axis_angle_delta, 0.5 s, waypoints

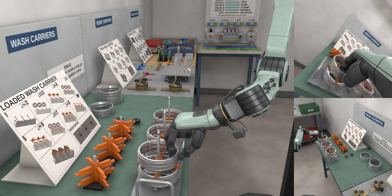R 476 493 111, 30 -5 -95, 94 -13 31, 2, tips 20 46 148, 31 67 150, 8 67 150, -13 52 67. Base. Camera 449 1183 543, 16 -92 -35, -99 -16 -2

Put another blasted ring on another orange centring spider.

position: -0.1 0.0 -1.5; rotation: 0.53 -0.81 0.24 0.3; gripper: 0.0; thumb: 0.4 1.9 -0.7; index: -0.3 -1.3 -0.5; middle: -0.1 -1.3 -0.8; ring: 0.0 0.0 0.0
base: 0.0 0.0 0.0
